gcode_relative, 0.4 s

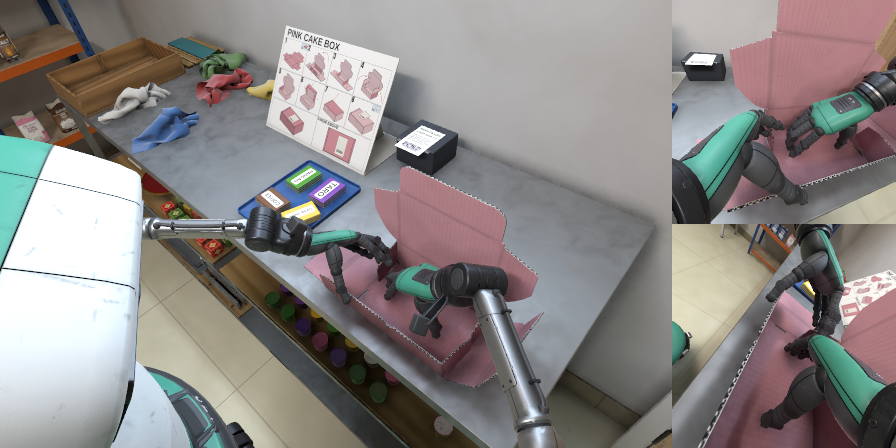R 501 3 815, 2 3 -100, 9 100 3, 96, tips 15 -12 122, 21 105 124, 4 107 125, -13 107 122, -28 104 102. L 480 93 867, 3 -70 -71, -100 -1 -3, 96, tips 15 14 122, 21 -100 126, 9 -111 123, -14 -104 120, -28 -100 104. Base. Camera 136 -258 1510, 45 55 -71, 70 -70 -10

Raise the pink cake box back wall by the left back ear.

T1 G91 G1 X0.0 Y0.0 Z0.0 A0.0 B0.0 C0.0 S88.4
T1 M100 (middle) -0.4 -1.0 0.7
T2 G91 G1 X1.5 Y0.0 Z0.2 A-0.3 B0.4 C0.0 S79.3
T2 M100 (thumb) 0.1 -9.7 1.8
T2 M100 (index) 0.0 6.1 1.8
T2 M100 (middle) 0.0 2.4 0.4
T2 M100 (little) 0.0 1.6 1.4
